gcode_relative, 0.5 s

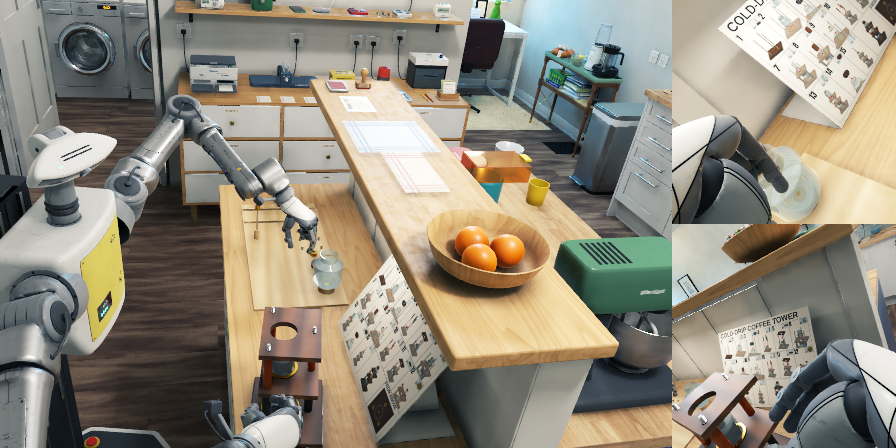R 524 -360 1090, -29 82 -50, 94 33 0, 19, tips 16 33 134, 25 69 135, 6 68 135, -11 69 131. L 542 373 951, 0 0 -100, -95 31 0, 25, tips 14 -22 134, 16 -80 135, 6 -47 80, -11 -44 71. Base. Camera 591 -1080 1888, 3 86 -50, 100 1 8

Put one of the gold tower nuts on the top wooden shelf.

T1 G91 G1 X0.0 Y0.4 Z0.1 A0.0 B0.0 C0.0 S19.3
T2 G91 G1 X12.6 Y111.1 Z-44.5 A0.2 B-0.2 C-3.7 S25.7
